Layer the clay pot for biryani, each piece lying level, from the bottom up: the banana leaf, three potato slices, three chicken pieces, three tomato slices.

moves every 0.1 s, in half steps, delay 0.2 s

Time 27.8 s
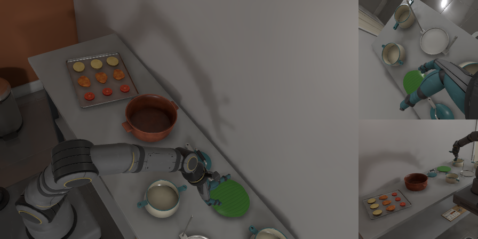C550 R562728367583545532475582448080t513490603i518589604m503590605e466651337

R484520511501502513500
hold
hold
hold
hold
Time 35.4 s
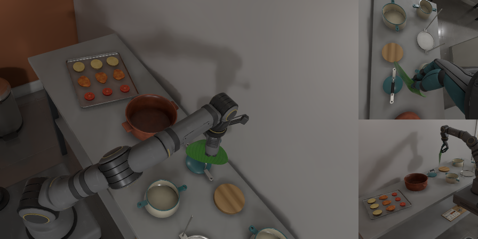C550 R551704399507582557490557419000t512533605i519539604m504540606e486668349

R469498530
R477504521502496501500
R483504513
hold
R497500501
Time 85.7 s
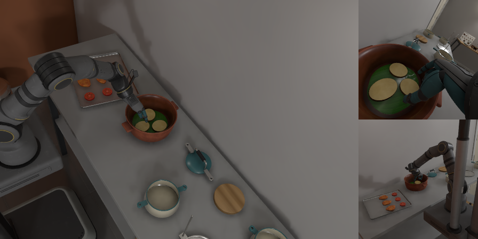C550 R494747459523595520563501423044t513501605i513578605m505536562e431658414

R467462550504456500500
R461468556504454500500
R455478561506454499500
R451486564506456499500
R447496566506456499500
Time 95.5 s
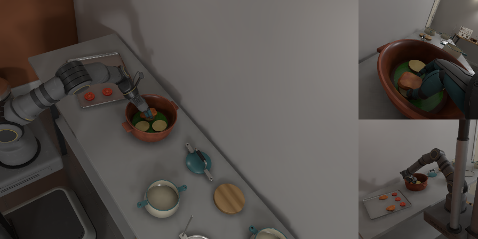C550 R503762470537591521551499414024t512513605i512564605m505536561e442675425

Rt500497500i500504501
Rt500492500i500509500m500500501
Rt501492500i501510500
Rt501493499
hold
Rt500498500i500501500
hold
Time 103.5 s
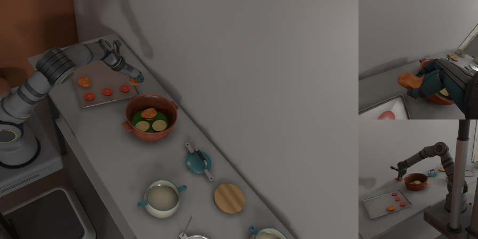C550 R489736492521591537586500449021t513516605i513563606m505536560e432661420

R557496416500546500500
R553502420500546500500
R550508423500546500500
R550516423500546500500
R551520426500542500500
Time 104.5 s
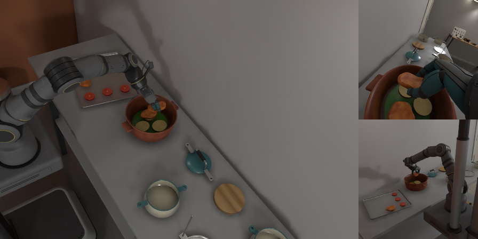C550 R511740460538591518543500410021t513516605i513563606m505536561e439666417

hold
hold
hold
R499500502
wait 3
R507522493
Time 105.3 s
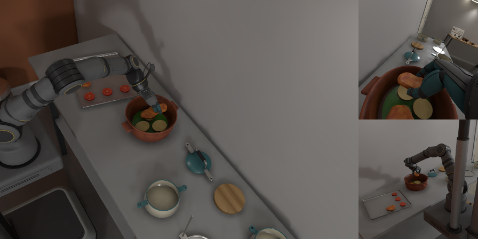C550 R511741460538591518543499410021t513516605i513563606m505536561e439666417

R514546485
R519572481
R518584483502500501500
R515580488
R510568492
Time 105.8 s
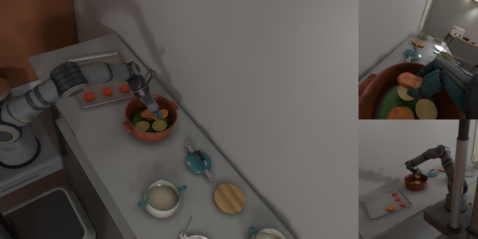C550 R514753457538591518543500410021t513516605i513563606m505536561e442671417

R505548496
R501532498
hold
hold
hold
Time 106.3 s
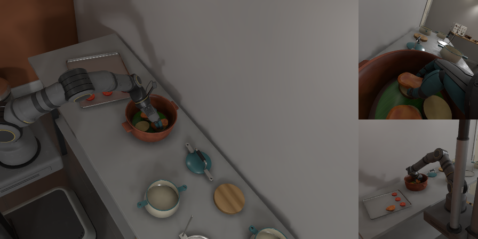C550 R515762457538591518543500410021t513516605i513563606m505536561e446676419

Rm500500501
R500500500t500499500i500501500
Rt500493500i500507500
Rt500489500i500510500
Rt500490499i500509499m500500501
hold
Rt500497500
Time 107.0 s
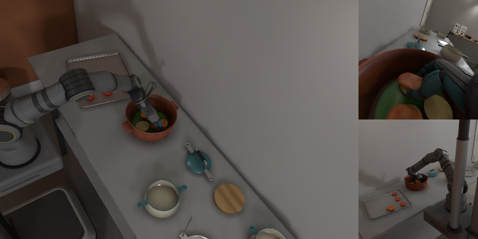C550 R515762457538591518543500410032t512508605i512571606m505536562e446676419

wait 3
Rt500501500
hold
R500494500t500497499i500503500
R494468501500496500500t500497500
R488438504500490500500
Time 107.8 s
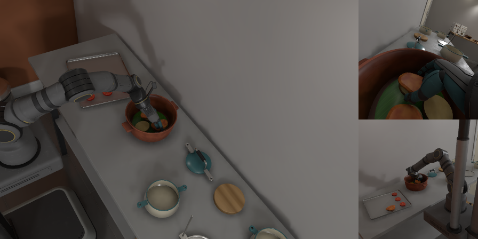C550 R515762457538591518543500410039t512504605i512575605m505536563e446676419

R472420515498478499500
R454420525497466501500
R438434535496458502500
R431446539496454502500
R425460541496452502500
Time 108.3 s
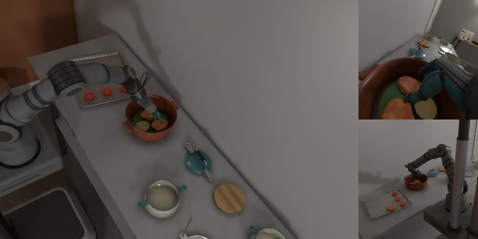C550 R508747461534591524559499419043t512501605i512577605m505536563e438664415

R423468544497452501500
R420474545497454501500
R416480547496454502500e454468488
R413484549496454502500
R412488551496454502500
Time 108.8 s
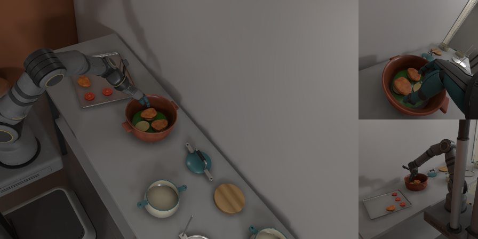C550 R490740471524592532583497445043t512501605i512577605m505536563e426654412

R411492553497454501500
R411496553498452503500
R411498553498452503500
R411500553498452503500
R412504551497454501500
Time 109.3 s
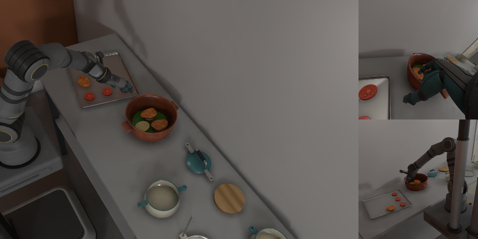C550 R469739482510593536597498478043t512501605i512577605m505536563e416649411

R413508552497454501500
R414512550496454502500
R420516549496452502500e507504507
R422522546496452502500e518508509
R428526544499454502500e528512512
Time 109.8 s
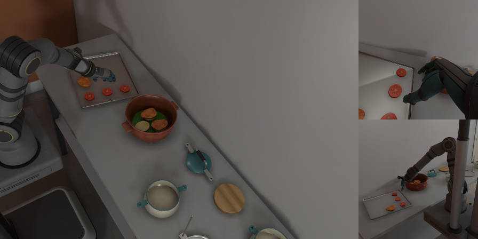C550 R449741494497594534599498513043t512501605i512577605m505536563e413648413

R429534545499454502500
R433544543499456502500
R445552539497464501500
R459554531499474502500
R478538520499486502500
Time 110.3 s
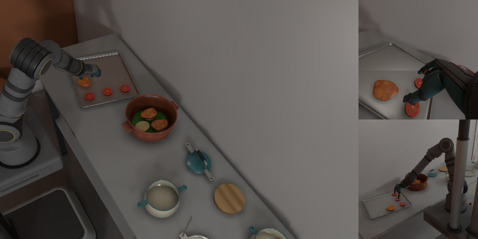C550 R433749503486595529589499546043t512501605i512577605m505536563e421652417

hold
hold
hold
hold
hold
hold
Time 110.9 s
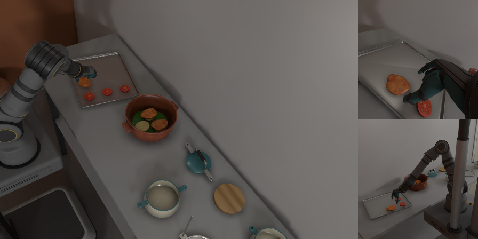C550 R431754506483595528586500551043t512501605i512577605m505536563e426656421

R504498498
hold
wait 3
R494512510
R489526521
R483540532
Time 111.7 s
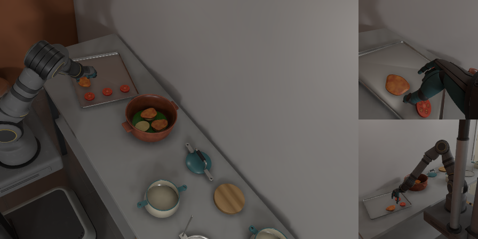C550 R431754506483595528586500551043t512501605i512577605m505536563e426656421

R484544533
R486544527e529546540
R488540519
R493532512
R496524507
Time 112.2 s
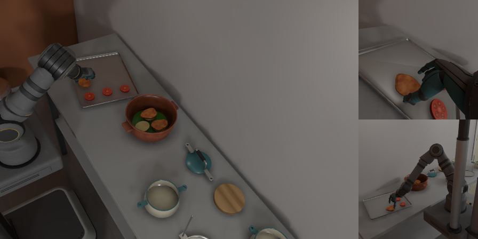C550 R427763512483595528586500551043t512501605i512577605m505536563e432665430

R501514503
R500506500
hold
hold
Rt500504500i500493501
Rt500509500i500488501
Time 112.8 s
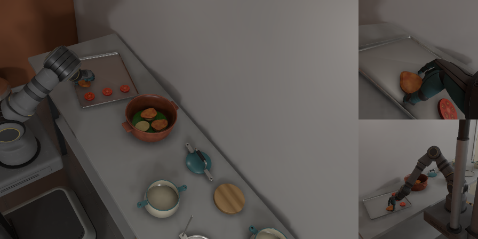C550 R426766513483595528586500551043t512501605i512577605m505536563e433668432

Rt500510500i500489500
Rt500507500i500496500
Rt500502500i501498500m500500499
Rt500508499i501493499m500500497
Rt500511499i501490499
Rt500512499i501489499m500500497
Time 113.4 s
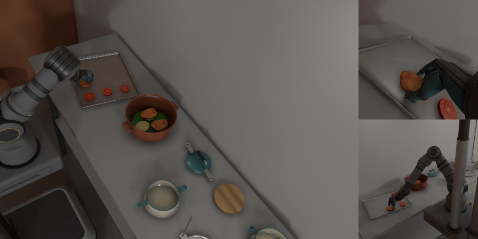C550 R426766513483595528586500551032t513507605i513569606m505536562e433668432

R503494499t500512499i501490499m500500497
R503480499
R508460495500504500500t500505500i500497500m500500497
R517440485500510500500t500499500i499501500
R534430472500520500500m500500501
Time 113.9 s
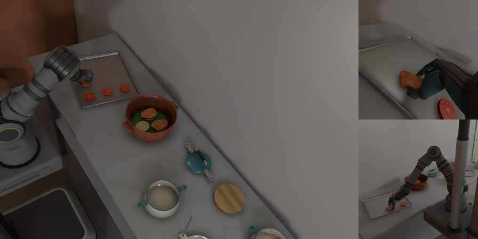C550 R427764513483595528586500550019t513516604i514560605m505536557e432666431

R553430457500532500500t500501500m500500503e466448448
R567438445500540500500i500498500m500500504
R575448441500544500500
R576454439500544500500m500500502
R577458437500546500500
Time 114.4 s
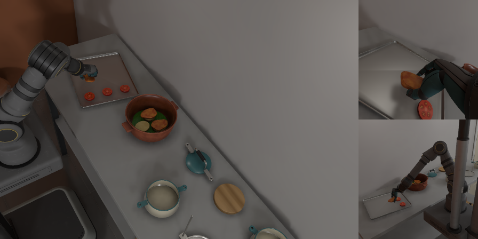C550 R436751505489594531595500532024t513513605i512564605m505536560e424655420

R580460437500546500500
R582462433498546499500m500500501
R585464433498544499500
R584466430498544499500
R586470431500544500500
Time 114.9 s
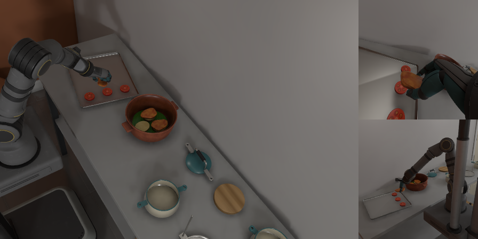C550 R454742492500594533600500498023t513514605i512564606m505536561e417649413

R586472431500546500500
R584480430500546500500e510504485
R583484431500546500500e520508487
R581494430500544500500
R577502433498544499500
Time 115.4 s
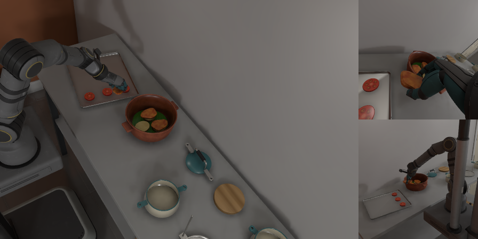C550 R473736476511594531594500465023t513514605i512564606m505536562e416649409

R575510433498544499500
R572518437498542499500
R567522443500534500500
R554524451500524500500
R537520467
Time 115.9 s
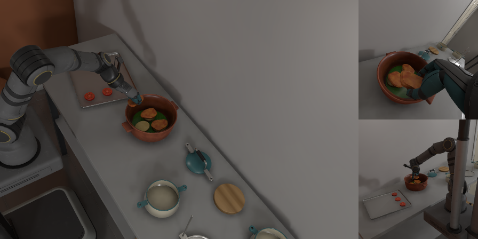C550 R490737462521595525577500436023t513514605i512564606m505536562e425653408

R521512482
hold
hold
hold
hold
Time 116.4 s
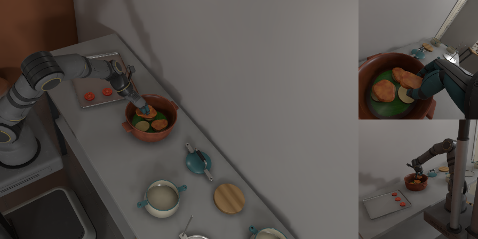C550 R496741456522595523572500430023t513514605i512564606m505536562e428654408

hold
hold
R499500502
hold
hold
R500498500500502500500
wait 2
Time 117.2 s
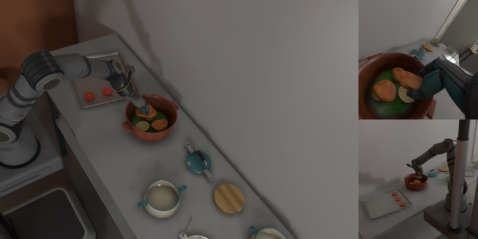C550 R496741457523595523572500430023t513514605i512564606m505536562e428654408

R501524491
R502548485
R502576482
R503586483
R502582489
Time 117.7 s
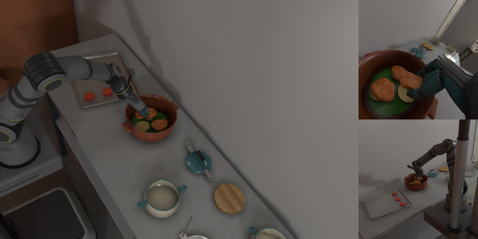C550 R496747455523595523571500430023t513514605i512564606m505536562e430656409

R501568494
R499548497
R499532497
R501516498
Re508506495
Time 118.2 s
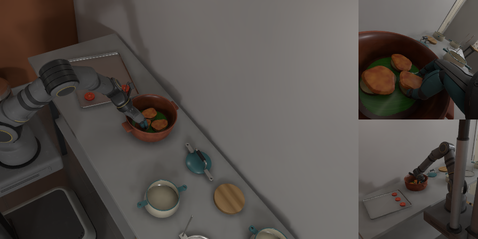C550 R496762453523595523571500430023t513514605i512564606m505536562e437663411

hold
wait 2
Rt500502500
Rt500499500i500501500
Rt500494500i500506500
Rt500491500i500510500m500500501
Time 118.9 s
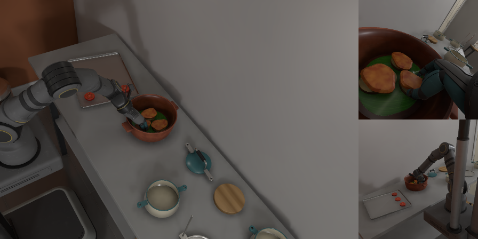C550 R497762453523595523571500430024t513513605i512564606m505536562e438664411

Rt500492500i500509500
hold
hold
hold
hold
hold
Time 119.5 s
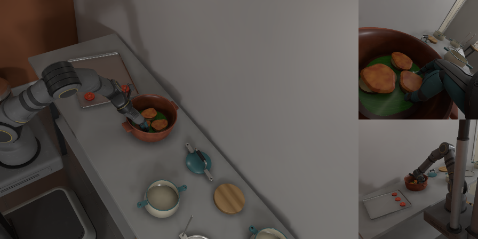C550 R497762453523595523571500430039t512504605i512575606m505536562e438664411

R500482500
R500464500
R502436501
R503416502
R505402503
R507402504
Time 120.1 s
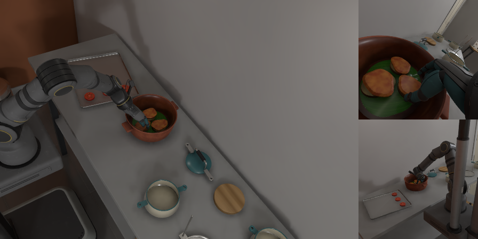C550 R497751454523595523571500430039t512503605i512575606m505536562e433659409

R511422509
R513446513
R513472510
hold
hold
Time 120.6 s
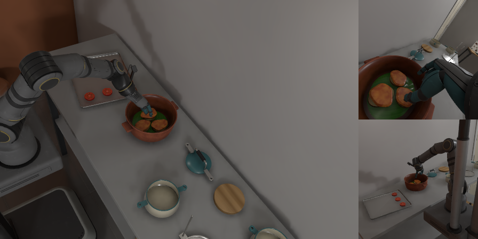C550 R499737455523595523571500430039t512503605i512575606m505536562e427654407

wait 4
R501500498
hold
hold
hold
Rt500497500i500504500
Rt500492500i500509500
Rt500488499i500513498
Rt501489498i501510498
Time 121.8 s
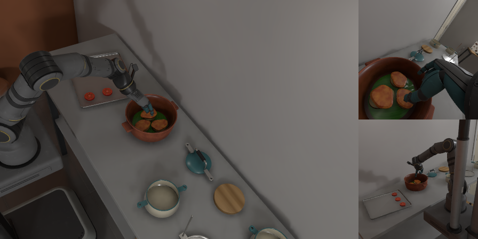C550 R499737455523595523571500430044t512501605i512579606m505536562e427654407

hold
hold
hold
hold
hold
hold
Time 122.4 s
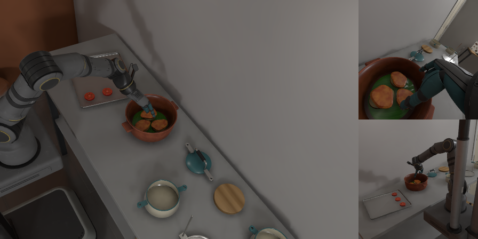C550 R499737455523595523571500430059t513490603i513587604m505536562e427654407

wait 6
R481506526501498498500t500506501i500497501
R460510553t500511498i500492498
R436516583504496498500t500515492i500488493
R425518597505494496500t499509494i499488489
R418520605506494494500t499505494i499497494e511518547
R416522608506494494500t500503495i500497495e515526552
R417528606506494494500t500504498i500498501m500500499
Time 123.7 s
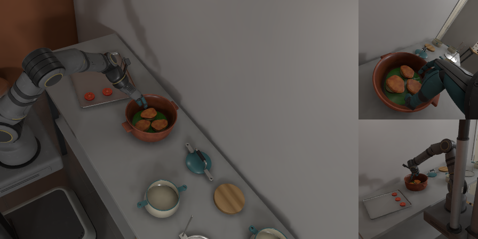C550 R486740472524593526573500432038t513504597i512573596m505536562e428656415

R418534605505494496500t500502497i500498498m500501500
R421550599505494496500t500502500i500499500
R433562592507494497500t500504500i501496499m500500499
R457570572505494496500t500500501i500501500m500499500
R481564549t500502500i500498500m500500499
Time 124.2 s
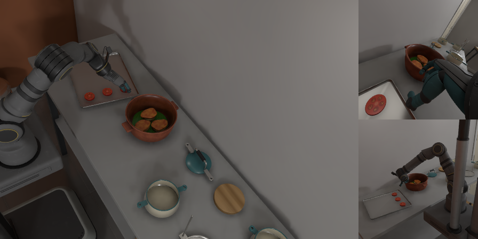C550 R468749495527591531576500435033t513508594i513571595m505537562e431665430

R496544526t500504499i500496499m500500497
Rt501506499i501494499m500500497
Rm500500497
Rt500495499i500505499m500500503
hold
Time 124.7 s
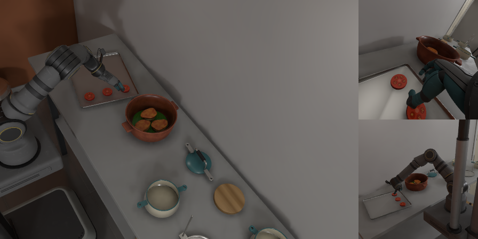C550 R466758502527591532577499437025t513513594i513566595m505537559e432672437

hold
hold
R501498498
hold
hold
R513508510
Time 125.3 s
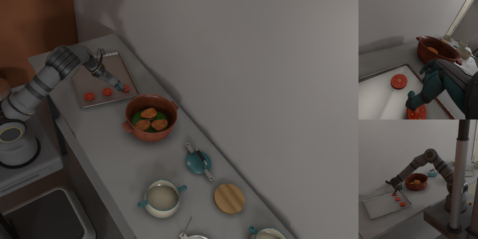C550 R466758502527591532577500437034t513507593i513571594m505537562e432672437

R524518522
R532530532
R532536532
R528538527
R524538522
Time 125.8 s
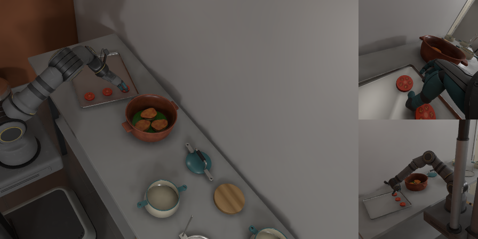C550 R470763506527591532577500437034t513507593i513571594m505537562e434678441

R515532514
R509524508
R503514502
hold
Rt501500500
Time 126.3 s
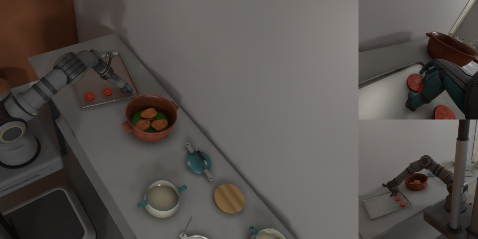C550 R474769510527591532577500437034t513507593i513571594m505537562e435684444

hold
R501502498
Rt500503499i500497498
Rt499502500i499499500
Rt499505500i500496500m500500498
Rt499505499i500496500m500500497
hold
Rm500500497
R500498500502500501500t500503499i500497498m500500497
